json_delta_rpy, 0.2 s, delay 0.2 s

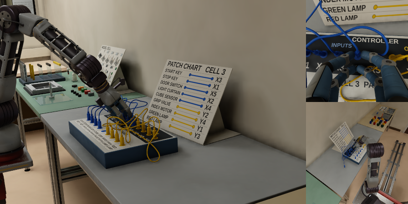R 760 -367 81, 52 6 -85, 9 -100 -1, 11, tips 18 -11 147, 18 16 146, -18 6 146, -18 -9 146. Base. Camera 219 -1824 510, 41 88 -23, 90 -43 -6

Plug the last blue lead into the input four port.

{"arm": {"position": {"x": 0.2, "y": -0.2, "z": 5.1}, "rotation": {"roll": -0.2, "pitch": 1.3, "yaw": -0.2}, "grip": 0.14, "thumb": {"thumb_x": 0.0, "thumb_y": -2.4, "thumb_z": 0.1}, "index": {"index_x": 0.0, "index_y": 2.3, "index_z": 0.0}, "middle": {"middle_x": 0.0, "middle_y": 2.6, "middle_z": 0.0}, "ring": {"ring_x": 0.0, "ring_y": -2.2, "ring_z": 0.0}}}
